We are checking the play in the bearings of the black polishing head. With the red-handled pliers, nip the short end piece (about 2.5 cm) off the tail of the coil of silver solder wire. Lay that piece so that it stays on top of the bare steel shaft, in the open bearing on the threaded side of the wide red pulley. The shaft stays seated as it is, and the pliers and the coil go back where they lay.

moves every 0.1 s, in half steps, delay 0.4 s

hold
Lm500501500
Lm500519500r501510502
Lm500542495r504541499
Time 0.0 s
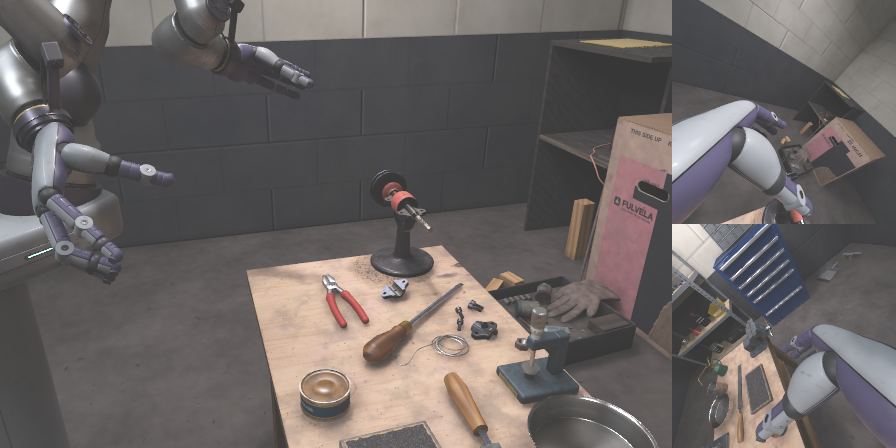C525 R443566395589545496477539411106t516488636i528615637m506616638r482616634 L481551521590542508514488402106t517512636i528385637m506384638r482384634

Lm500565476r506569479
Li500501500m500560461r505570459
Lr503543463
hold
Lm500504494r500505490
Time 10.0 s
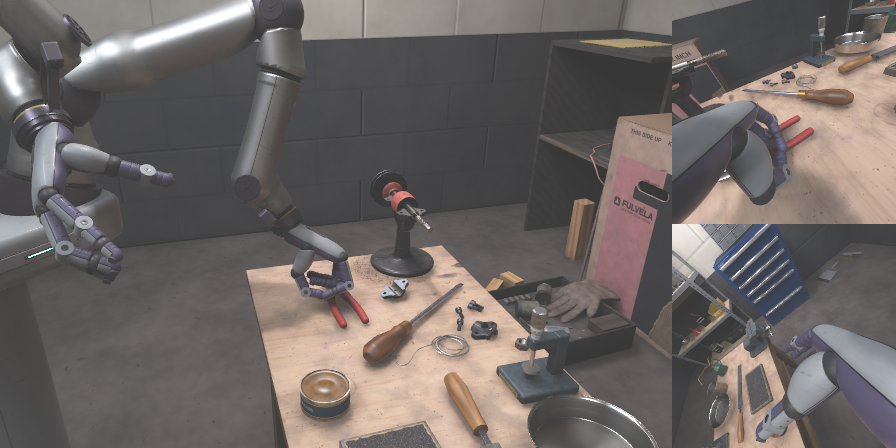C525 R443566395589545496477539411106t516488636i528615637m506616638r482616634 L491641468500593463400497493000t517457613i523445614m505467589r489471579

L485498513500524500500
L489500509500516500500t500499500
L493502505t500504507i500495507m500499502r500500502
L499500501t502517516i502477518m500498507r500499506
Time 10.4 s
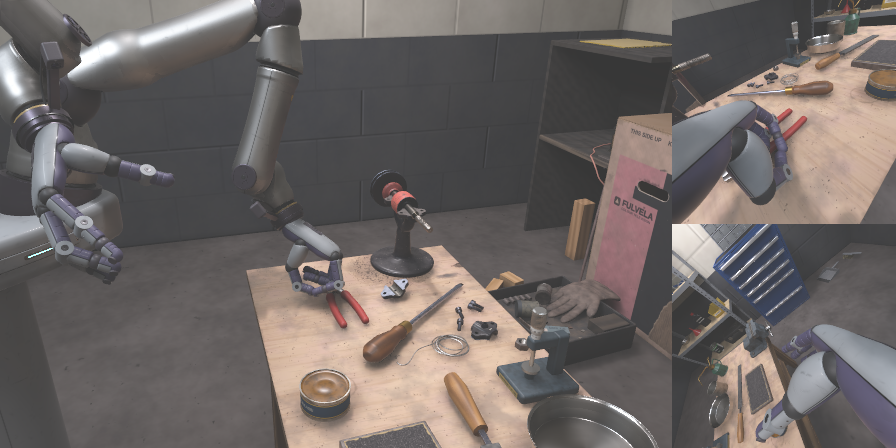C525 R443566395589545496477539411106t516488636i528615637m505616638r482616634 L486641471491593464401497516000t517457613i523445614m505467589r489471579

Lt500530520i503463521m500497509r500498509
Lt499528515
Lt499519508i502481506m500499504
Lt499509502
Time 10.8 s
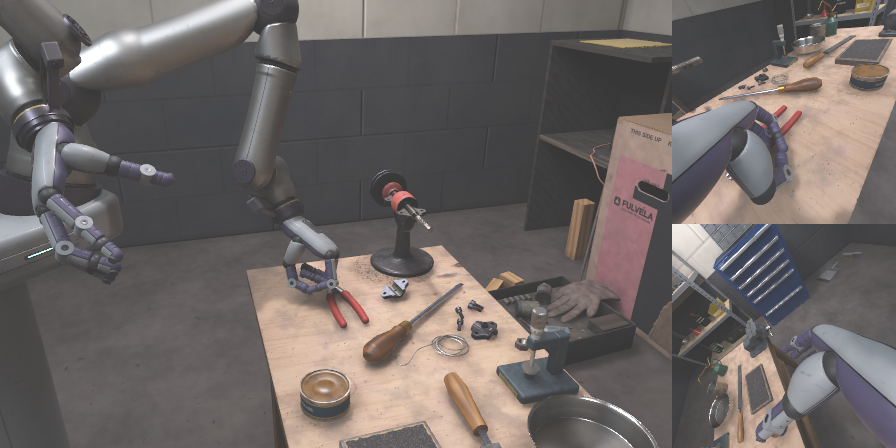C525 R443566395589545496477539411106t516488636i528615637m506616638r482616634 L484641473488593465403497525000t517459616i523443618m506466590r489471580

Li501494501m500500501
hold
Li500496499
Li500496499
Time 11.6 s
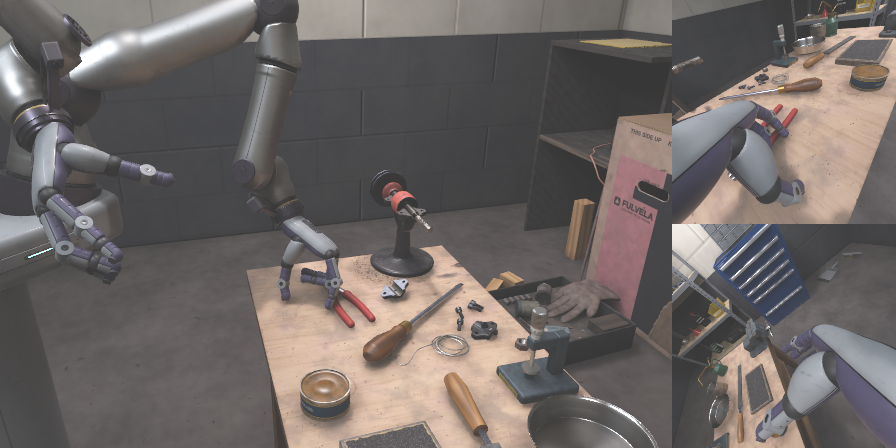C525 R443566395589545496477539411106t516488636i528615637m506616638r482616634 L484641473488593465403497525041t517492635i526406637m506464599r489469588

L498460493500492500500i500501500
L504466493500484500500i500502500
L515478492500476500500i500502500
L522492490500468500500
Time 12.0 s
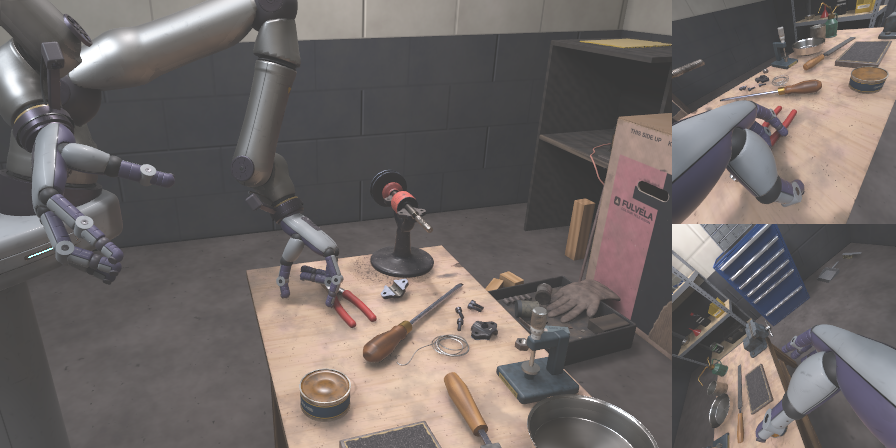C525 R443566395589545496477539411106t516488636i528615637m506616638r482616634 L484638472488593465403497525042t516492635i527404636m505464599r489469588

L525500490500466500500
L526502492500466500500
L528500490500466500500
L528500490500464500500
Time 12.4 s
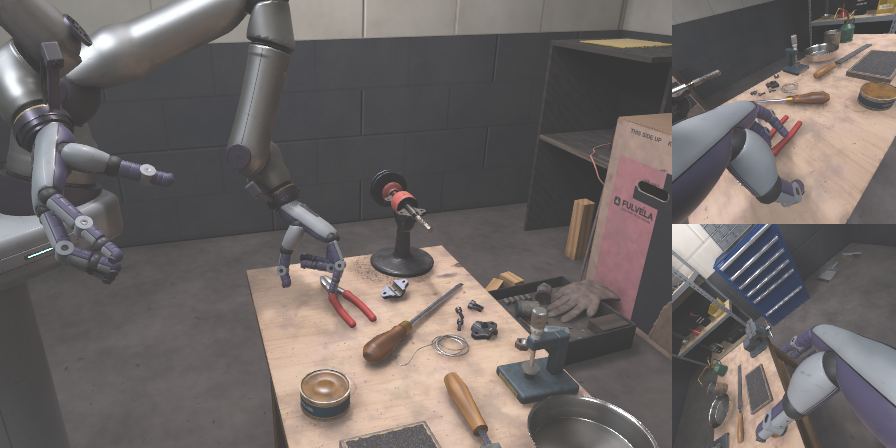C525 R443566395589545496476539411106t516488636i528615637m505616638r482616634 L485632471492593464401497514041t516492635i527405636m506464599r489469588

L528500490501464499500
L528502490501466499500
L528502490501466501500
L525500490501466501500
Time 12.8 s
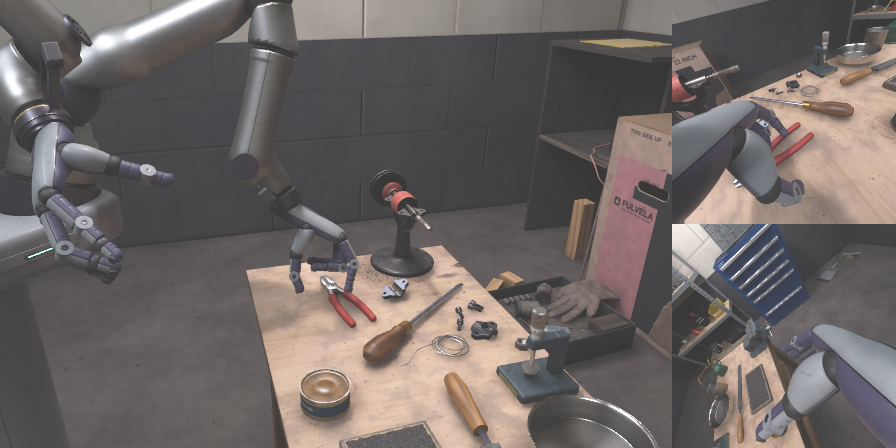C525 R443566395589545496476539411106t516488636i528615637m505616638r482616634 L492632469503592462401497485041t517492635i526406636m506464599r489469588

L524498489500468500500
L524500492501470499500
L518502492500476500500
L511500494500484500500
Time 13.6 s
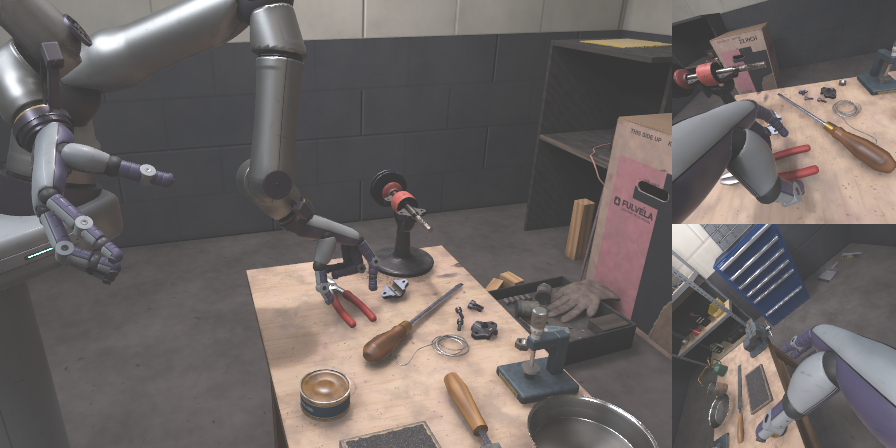C525 R443566395589545496476539411106t516488636i528615637m505616638r482616634 L503632465520592467419497442041t517492635i526406636m506464599r489469588

Lt500500501i500499501
Lt500505502i500494502
Lt500511502i501487502
Lt500515501i501487502
Lt500515499i501489500
Li501492499
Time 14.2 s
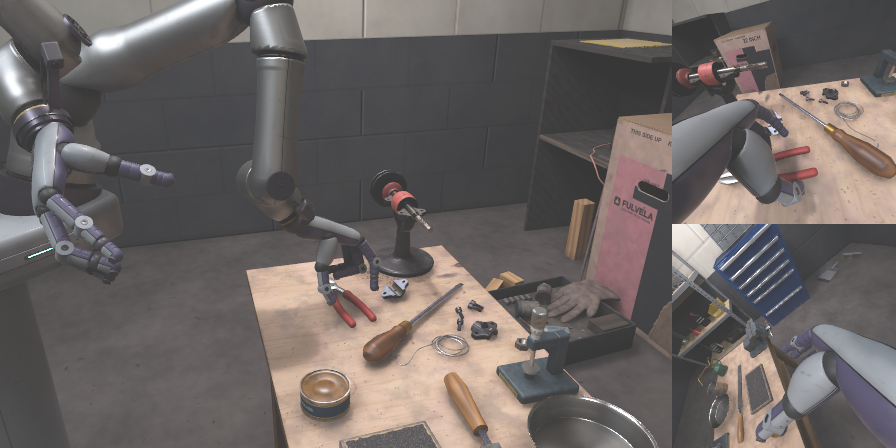C525 R443566395589545496477539411106t516488636i528615637m506616638r482616634 L504632465520593468420497441042t516493635i527405637m505464599r489469588

hold
hold
hold
hold
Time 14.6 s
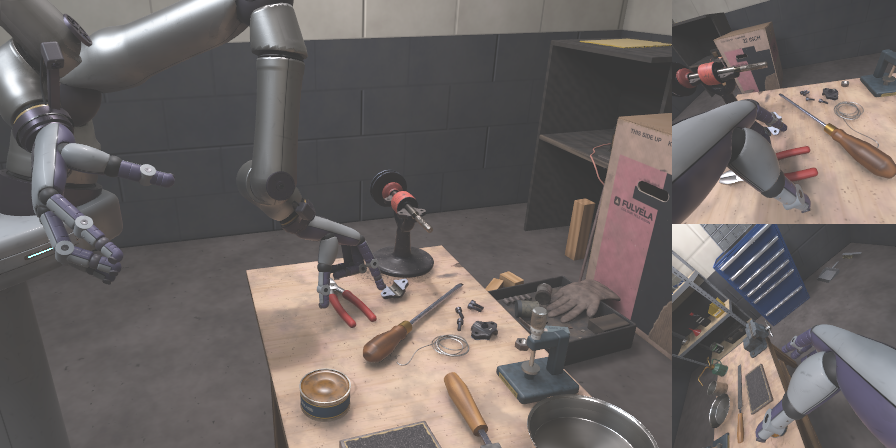C525 R443566395589545496477539411106t516488636i528615637m505616638r482616634 L504632465520593468419497441066t516510636i528390639m506464599r489469588

Lt500491501i499506501
L501502501500498500500t500485501i499511501
L501504501t500485501i499513501
L500506500500498500500t500489500i499510500
L500504500500498500500t500496500i499510500
L500504500i500499500
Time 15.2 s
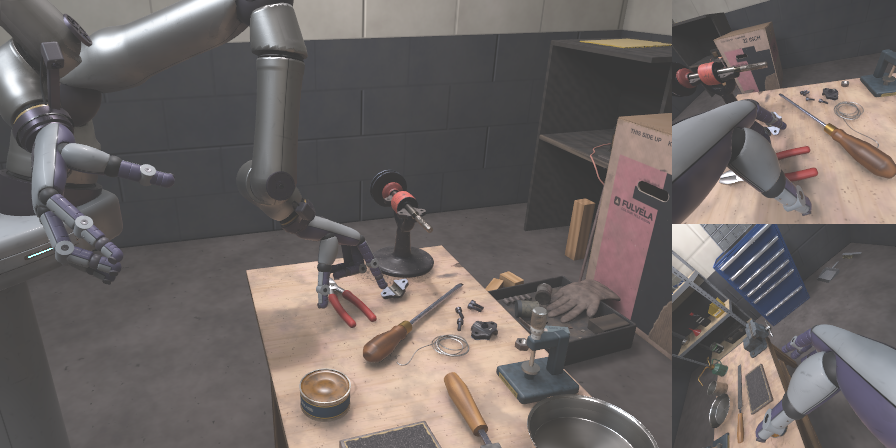C525 R443566395589545496477539411106t516488636i528615637m506616638r482616634 L504632465520593468420497441064t517507637i528389638m506464599r489469588

L499508501500498500500t500494500i500502500m500500499r500500499
L499512501t500498500i500500499m500499500r500500501
L500514500t500498500r500500501
L501516499i500503500r500500501
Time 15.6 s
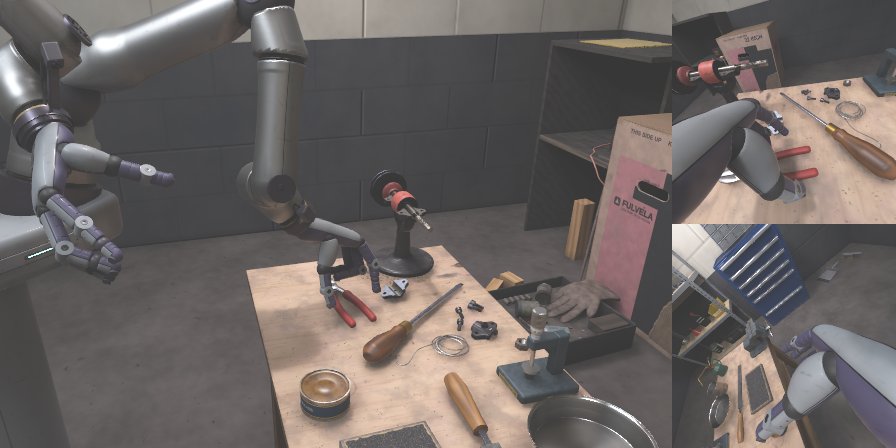C525 R443566395589545496477539411106t516488636i528615637m505616638r482616634 L504633465521593468420497439044t517494637i527403639m505464599r489469588

L500518500t500496500i500504500m500501500r500500499
L499520499t500490499i499510500m500502496r500501496
L500520500t500499500i500502500m500501500r500500499
L500518500t500504500i500499500m500500501r500500501
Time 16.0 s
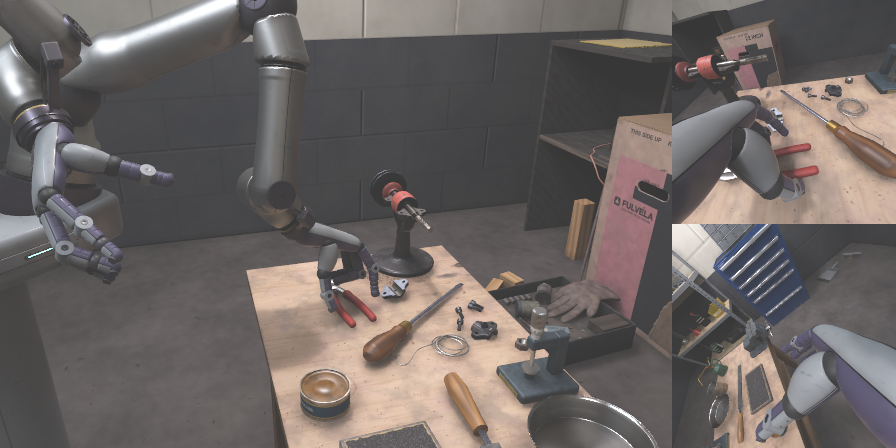C525 R443566395589545496477539411106t516488636i528615637m505616638r482616634 L504636465521593469421497439042t517491637i527403638m505463599r489469589

Lm500499502
L500504500i500498500
hold
Lt500495500i500505500
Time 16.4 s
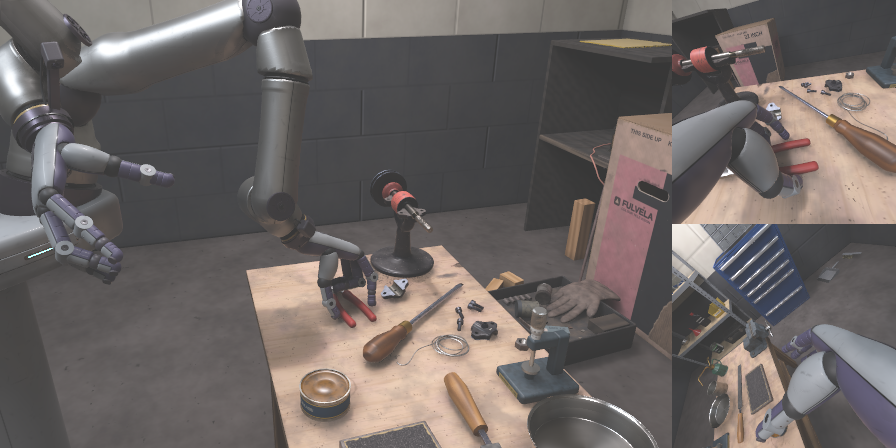C525 R443566395589545496477539411106t516488636i528615637m506616638r482616634 L504640465521593469421497439033t517486637i526410638m505464597r489470586

hold
L500500500
Lt499496500i499505500
Lt499496500i499505500
Li499505500
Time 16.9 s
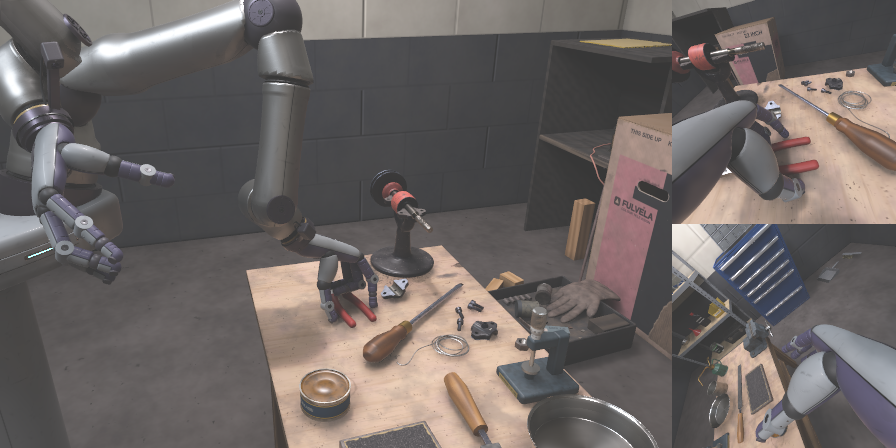C525 R443566395589545496477539411106t516488636i528615637m505616638r482616634 L504641465521593468421497439039t517491637i526407638m506464599r489469588

Lt499496500i500499500
Li500499500
Lt499496500
Lt499495500
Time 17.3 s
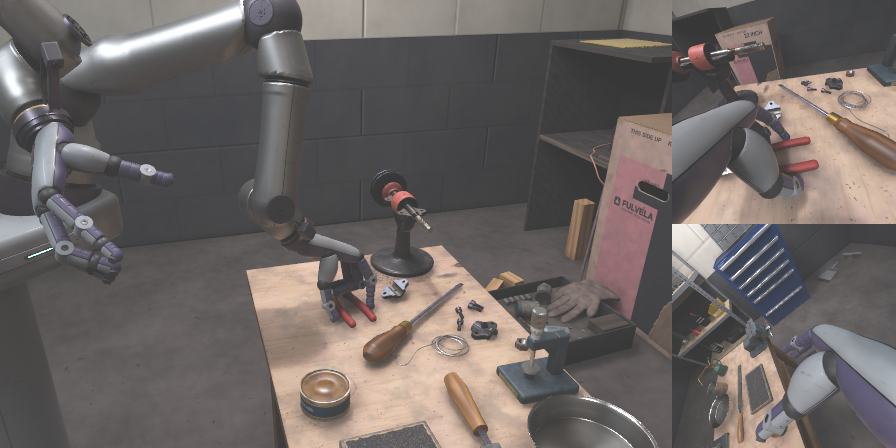C525 R443566395589545496477539411106t516488636i528615637m506616638r482616634 L504641465521593468421497439032t517487637i526414638m505464599r489469588

hold
Lt500495500
hold
Lt499500500
Lt500496499i500505499m500500499r500500499
Lt500489498i499511498m500502495r500501496
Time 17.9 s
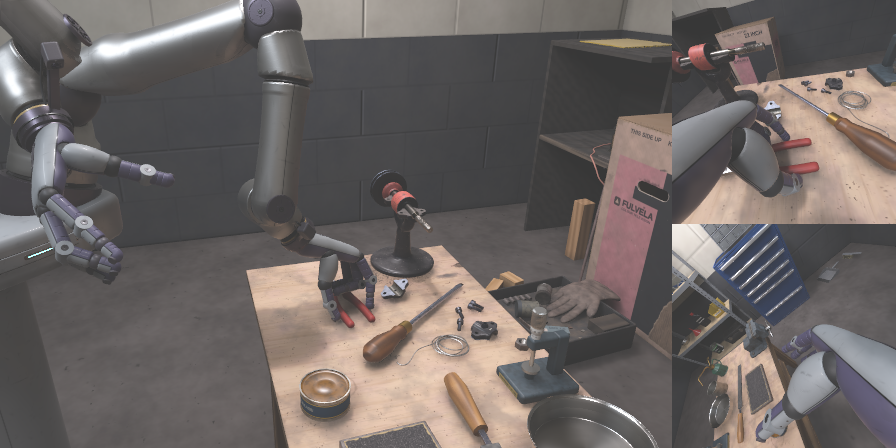C525 R443566395589545496477539411106t516488636i528615637m506616638r482616634 L504641465521593468421497439028t517483637i526415638m506464598r489469588

Lt501483497i499517497r500502495
Lm500502495r500501495
Lt501483497i499516497m500502495r500501495
Lm500502495r500501495
L497502500501504501500m500502495r500501495
L493502502501510501500m500501495r500501495
L487502502500518500500m500501495r500501495
L482502502500524500500m500501495r500501495
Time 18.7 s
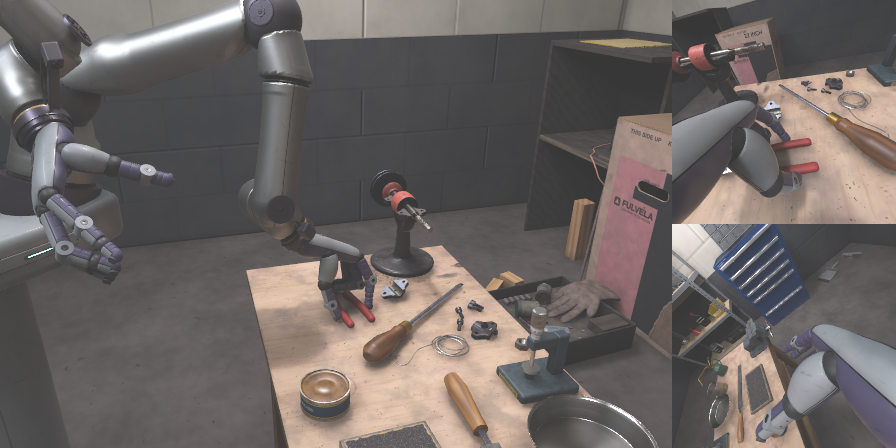C525 R443566395589545496477539411106t516488636i528615637m505616638r482616634 L504641465521593469421497439023t517482637i525417638m505466592r489471582

L476502503500530500500m500501495r500500495
L476502503499532501500
L475502504499532501500t501485498m500500496r500499497
L475502507500532500500
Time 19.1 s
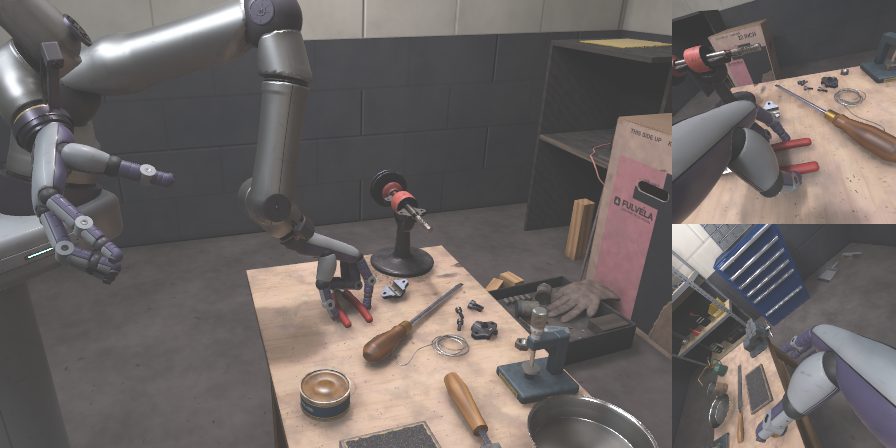C525 R443566395589545496477539411106t516488636i528615637m505616638r482616634 L503641465519593468417497445022t517481636i525417638m506468586r489472576

L475502507500530500500
L476502508500530500500
L476502511499532501500
L476502511499532501500
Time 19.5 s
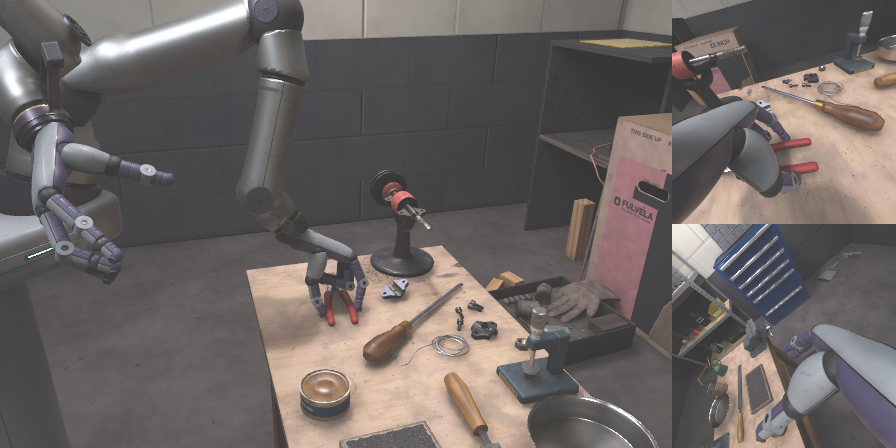C525 R443566395589545496477539411106t516488636i528615637m505616638r482616634 L498641466511593464406497465021t516481636i525417638m505469581r489472571

L477502514500532500500
L477502514500532500500
L478502515500530500500
L478502515500530500500
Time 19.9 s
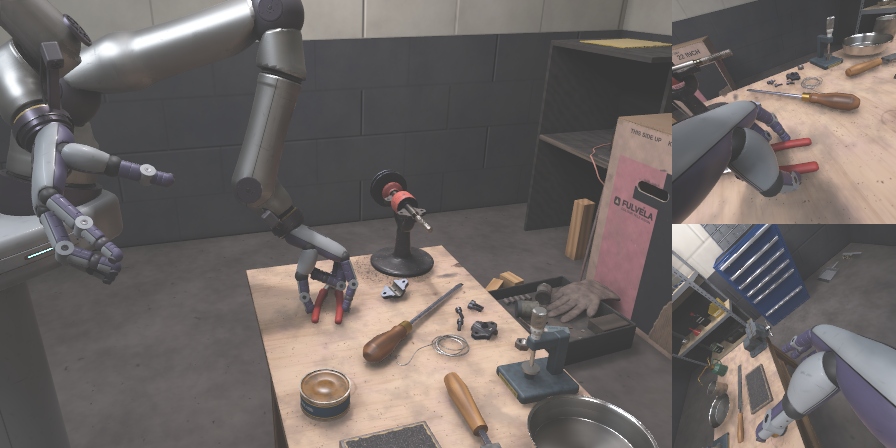C525 R443566395589545496477539411106t516488636i528615637m506616638r482616634 L493641467502593463401497487022t517481637i525417638m506469579r489472571

L481502515499526501500
L484502512499520501500
L490502508500512500500
L494502503500506500500
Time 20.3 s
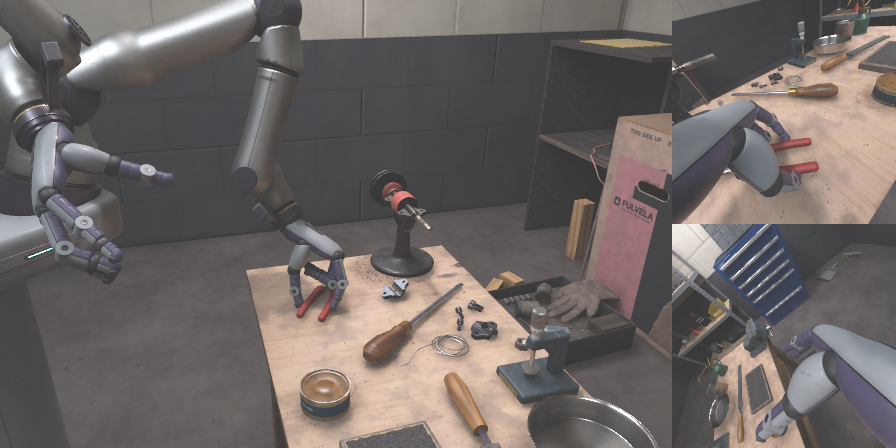C525 R443566395589545496477539411106t516488636i528615637m506616638r482616634 L488641470494593463401497510022t517481637i525417638m506469579r489472571

hold
hold
hold
Lt501490500i499510500m500499501
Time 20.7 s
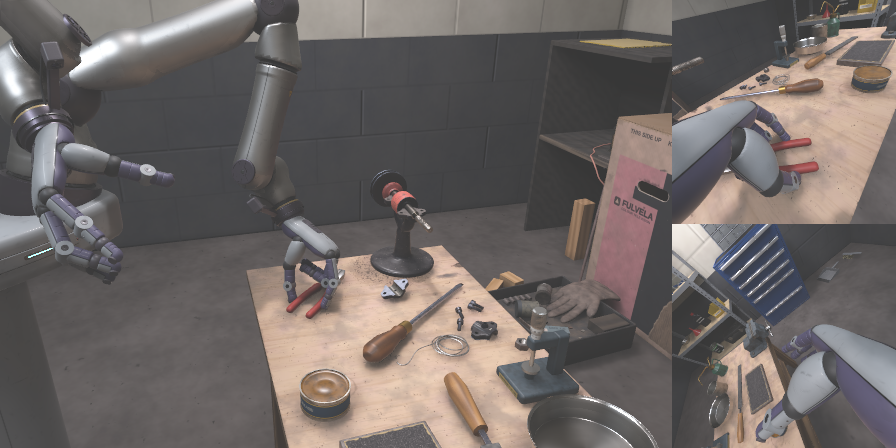C525 R443566395589545496477539411106t516488636i528615637m505616638r482616634 L485641472488593465403497525022t517481637i525417638m505469579r489472571

Lt501502502i501494503m500499506r500500503
Lt500517502i502481502m500498512r500499509
Lt500528499i502475499m500497515r500498512
Lt500524499i503476497m500497513r500497512
L500502500t499517497m500497509r500498509
Lt500509498r500499506
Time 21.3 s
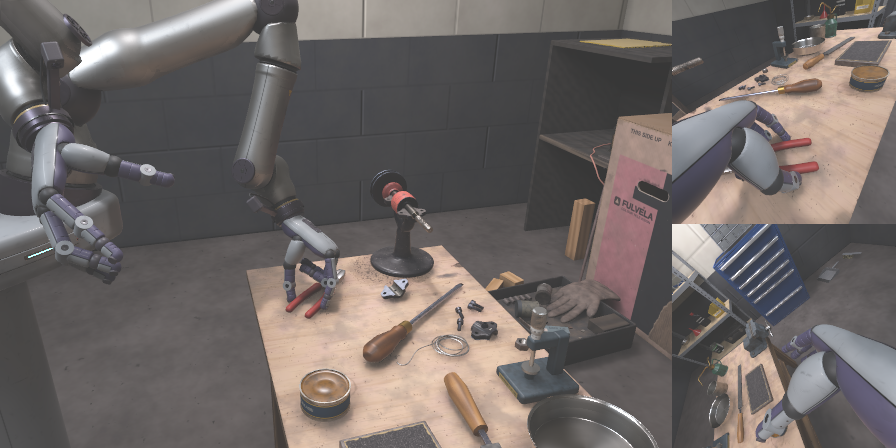C525 R443566395589545496477539411106t516488636i528615637m506616638r482616634 L484640473488593464403497526024t517482638i526414640m506468582r489472572

hold
hold
L500482500t500494501i500503501
L500462500t500488501i499508501
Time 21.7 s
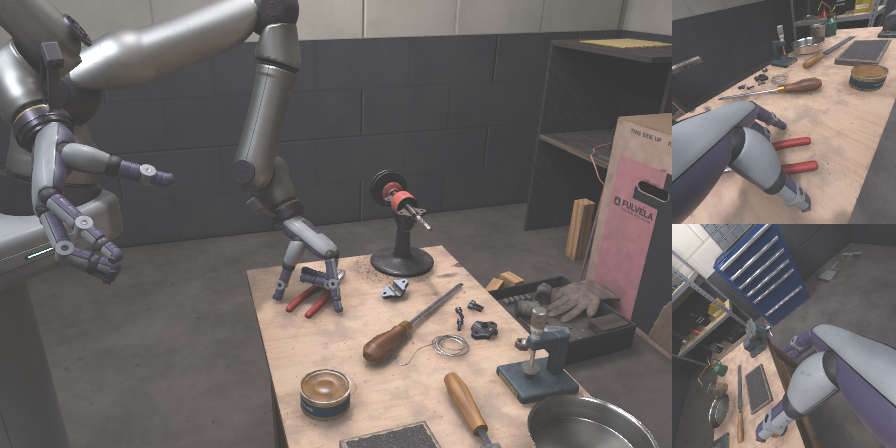C525 R443566395589545496477539411106t516488636i528615637m506616638r482616634 L484641473488593464403497526067t517508637i528387638m505464598r489469586

L501452499t500485501i499511501
L506450497500502500500t500488500i499511500
L518452492500508497500t500491498i499509499
L531460487500516497500t500490492i499509498
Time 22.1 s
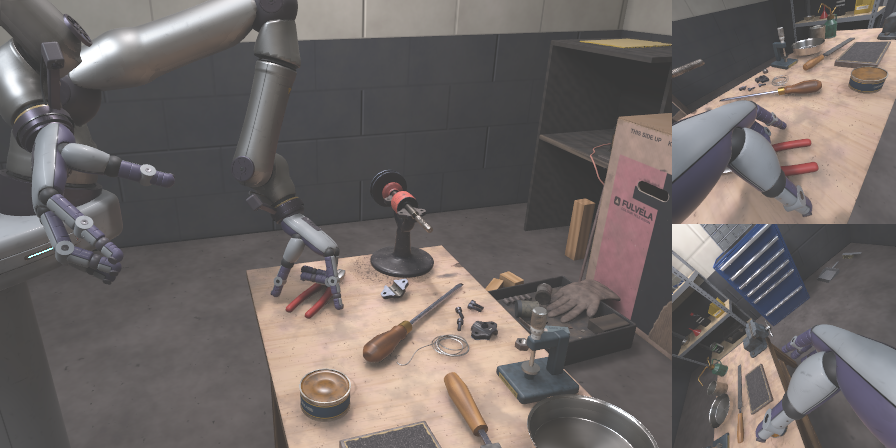C525 R443566395589545496477539411106t516488636i528615637m506616638r482616634 L484638473488593464403497525067t517509636i528387638m506464599r489469588

L542474481498520496500t500486482i499510490
L546488479500522494500t500488482i499513480
L550496478501524493500t500490486i499512478
L550496478503524494500t500492492i500511485
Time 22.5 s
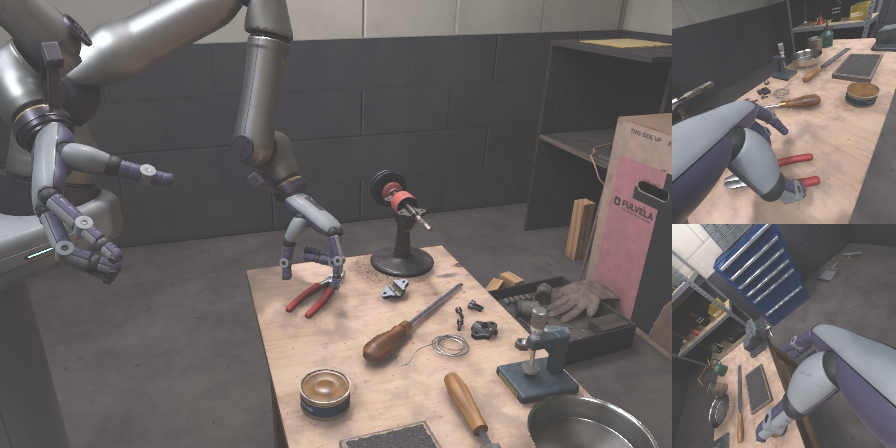C525 R443566395589545496477539411106t516488636i528615637m506616638r482616634 L487628471488593465404498529044t517493636i527401638m505464599r489469588

L548496476505522494500t500489495i499510493
L548498476507522493500t500490497i499510498
L548498476505522491500t500496498i500506499
L550496478508520491500t500499499i500505500
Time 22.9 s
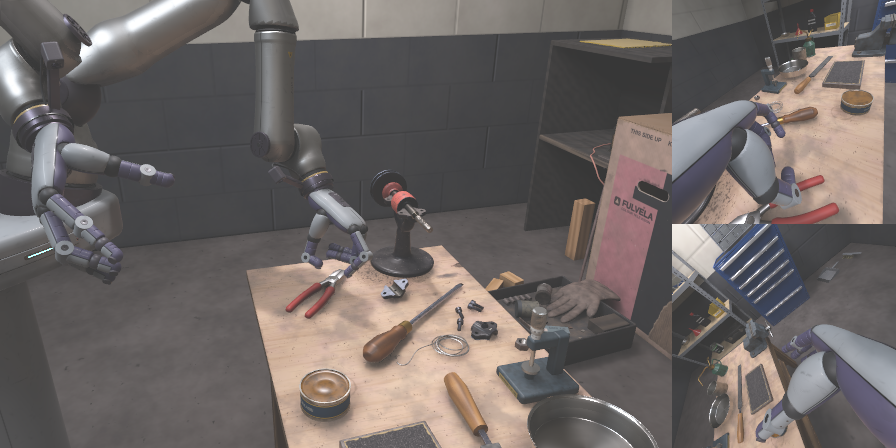C525 R443566395589545496477539411106t516488636i528615637m505616638r482616634 L497625467485594468411502546021t517478617i526417618m505464599r489469588

L548496476509520490500i500504500
L547496475511520488500t500499500
L546496476512518489500t500501500i500502499m500500499
L547498475512516489500t501495498i500506497m500501496r500501497
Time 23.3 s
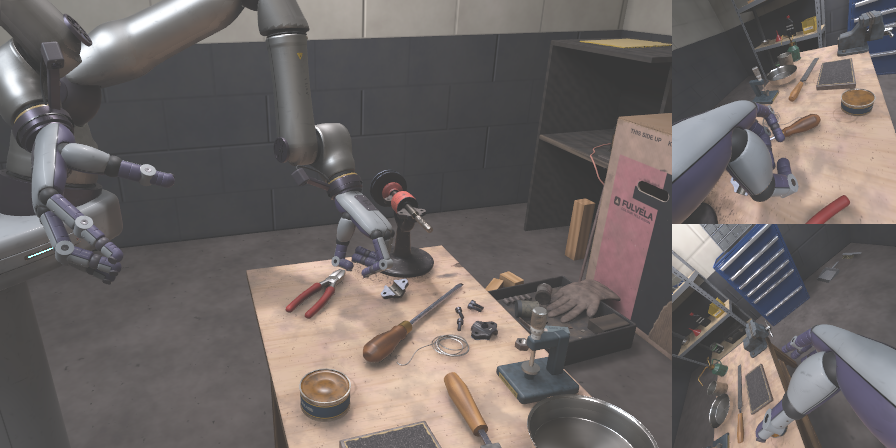C525 R443566395589545496477539411106t516488636i528615637m506616638r482616634 L506625463485595474419503558006t517468613i525427614m506464599r489469588

L550502475514516488500t500499500i500501500m500500499r500500501
L554504473515514487500t500495499i499504499m500501497r500501498
L553512475512512489500t499501501i500497502m500499502r500500502
L553518475511510491500t500501501
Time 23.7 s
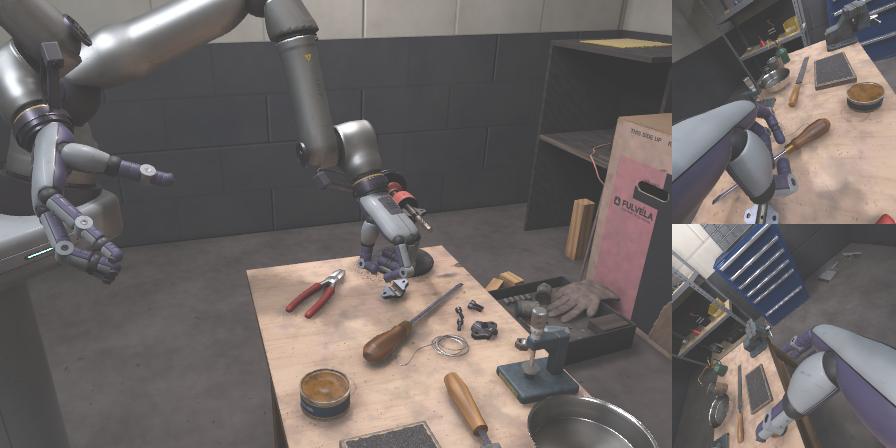C525 R443566395589545496476539411106t516488636i528615637m505616638r482616634 L518624458490598486430503571005t517469613i525431613m505464598r489469588

L547522478507506493500t500502501
L544524478503504494500
L543528482503502497500
L542530484
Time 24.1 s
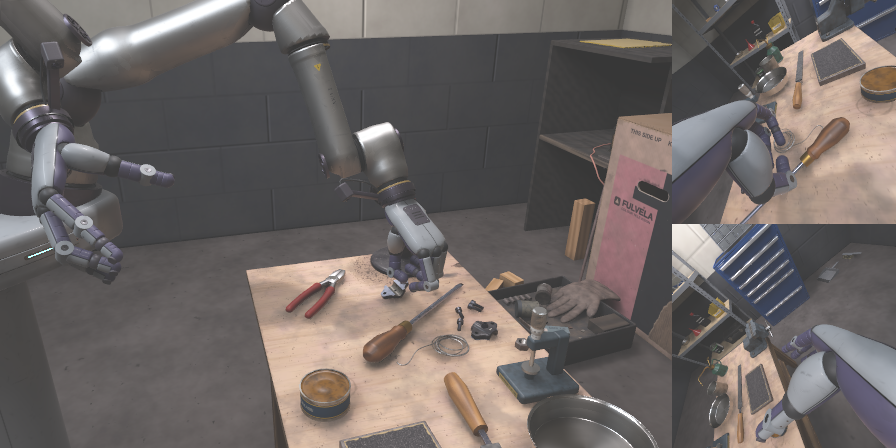C525 R443566395589545496476539411106t516488636i528615637m506616638r482616634 L529626452496600497438500578000t517465612i525433613m506464597r489470587

L536528487
L529524489499500499500
L517514493
L507504498
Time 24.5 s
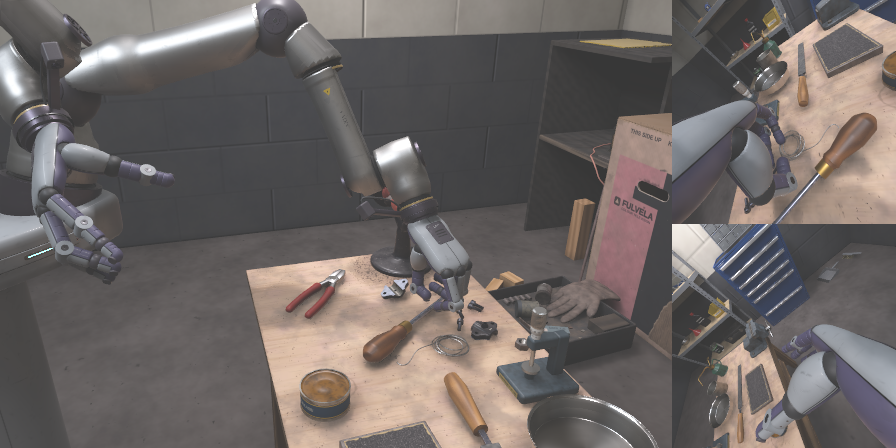C525 R443566395589545496477539411106t516488636i528615637m505616638r482616634 L539632448499600501440499580003t517467613i525431614m506463598r489470588

hold
hold
hold
hold
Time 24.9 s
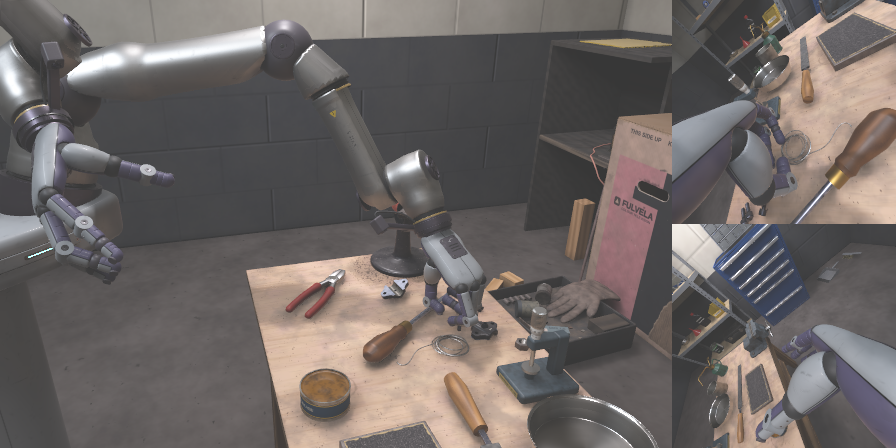C525 R443566395589545496477539411106t516488636i528615637m506616638r482616634 L543636446499600500440499580003t517467613i525431614m505463598r489470588

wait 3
L499518501
L496534502
L496540502
L499534501
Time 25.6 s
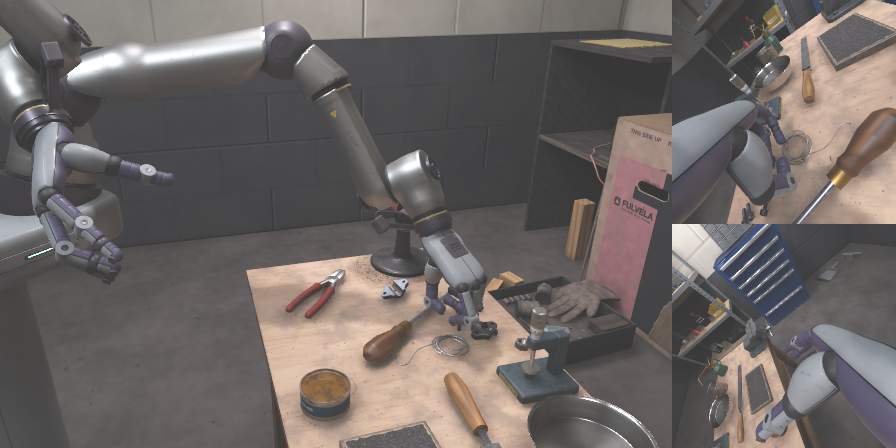C525 R443566395589545496477539411106t516488636i528615637m505616638r482616634 L544636446500600500440500580003t517467613i525431614m505463598r489470588

L499530501
L500526500
L500516500
L500506500
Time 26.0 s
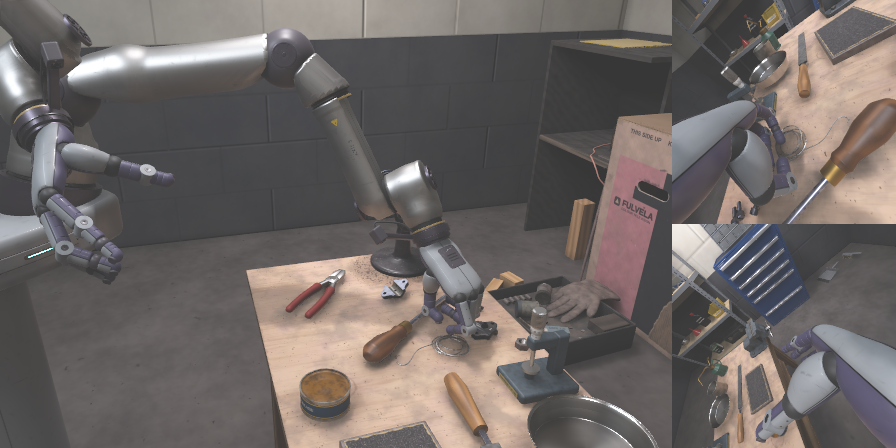C525 R443566395589545496477539411106t516488636i528615637m505616638r482616634 L543642446500600500440500580003t517467613i525431614m505463598r489470588

hold
hold
L500500500
L500498500t500497500i500502501
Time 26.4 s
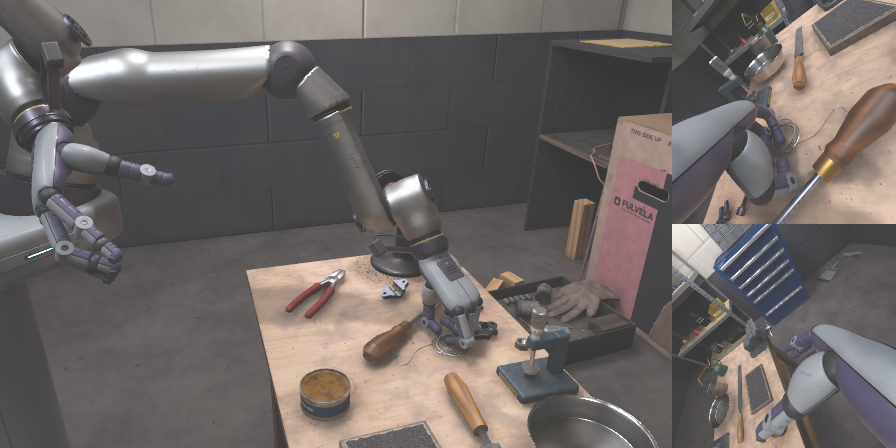C525 R443566395589545496477539411106t516488636i528615637m505616638r482616634 L543647446500600500440500580003t517467613i525432613m505463598r489470588

Lt500495500i500504501
L500498500i500505500
Lt500497500i500505500
Lt500498500i500505500
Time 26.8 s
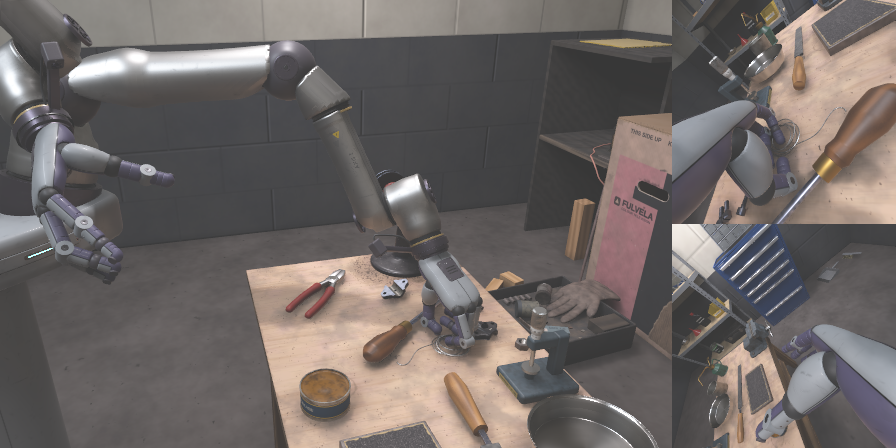C525 R443566395589545496477539411106t516488636i528615637m506616638r482616634 L543647446500600500440500580003t517467613i525431614m505463598r489470588

Li500505500
Lt500498500i500505500
Lt500497500i500505500
Lt500496500i500504500
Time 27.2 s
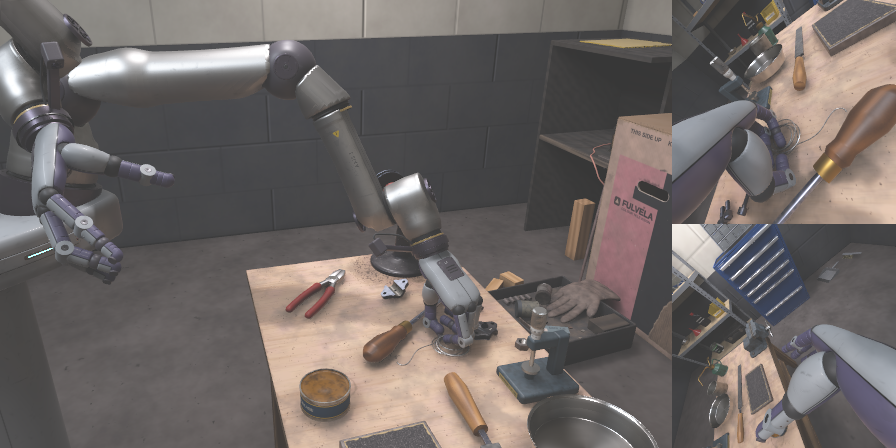C525 R443566395589545496477539411106t516488636i528615637m506616638r482616634 L543646447500600500440500580000t517462613i524437614m506463598r489470588

Lt500500499i500501499
Lt501499498i500502497m500502497r500500496
Lt501499498m500502495r500502495
Lt501497499i500503499m500502495r500502495
